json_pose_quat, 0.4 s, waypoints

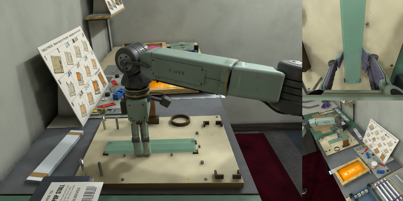R 806 113 40, -1 0 -100, 0 100 0, 49. Base. Camera 711 722 454, 9 -90 -42, -100 -7 -7
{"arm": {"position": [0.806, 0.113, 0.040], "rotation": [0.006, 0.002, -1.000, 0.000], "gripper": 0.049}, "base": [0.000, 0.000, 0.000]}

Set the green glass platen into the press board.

{"arm": {"position": [0.805, 0.113, 0.038], "rotation": [0.001, 0.002, -1.000, 0.000], "gripper": 0.040}}
